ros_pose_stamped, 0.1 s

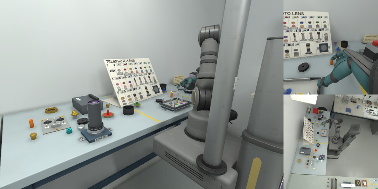R 352 -239 87, 28 65 -71, 92 -39 0, 49, tips 13 -2 105, 13 81 106, 5 37 63. Base. Camera -226 589 314, 74 -62 -27, -64 -77 2
pose: {position: {x: 0.3517, y: -0.2389, z: 0.0871}, orientation: {x: -0.770, y: -0.510, z: -0.319, w: 0.212}}
gripper: {position: 0.0485}
thumb: {thumb_x: 0.0132, thumb_y: -0.0023, thumb_z: 0.1049}
index: {index_x: 0.0129, index_y: 0.0809, index_z: 0.1057}
middle: {middle_x: 0.0053, middle_y: 0.0367, middle_z: 0.0629}
base: {forward: 0.0000, left: 0.0000, turn_left: 0.000}

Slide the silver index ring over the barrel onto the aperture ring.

pose: {position: {x: 0.3319, y: -0.3048, z: 0.0789}, orientation: {x: -0.820, y: -0.426, z: -0.339, w: 0.178}}
gripper: {position: 0.0483}
thumb: {thumb_x: 0.0137, thumb_y: -0.0018, thumb_z: 0.1049}
index: {index_x: 0.0130, index_y: 0.0809, index_z: 0.1057}
middle: {middle_x: 0.0053, middle_y: 0.0367, middle_z: 0.0627}
base: {forward: 0.0000, left: -0.0001, turn_left: 0.000}
